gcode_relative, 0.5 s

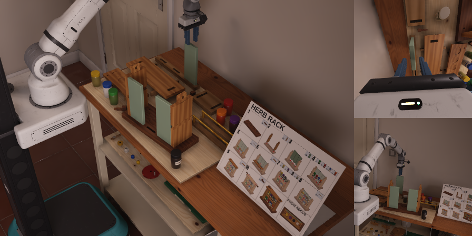R 709 -66 255, 0 -1 -100, -100 0 0, 34. Base. Camera -419 -1443 1310, 46 61 -65, 80 -61 0

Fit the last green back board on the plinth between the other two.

G91 G1 X0.3 Y0.0 Z-29.5
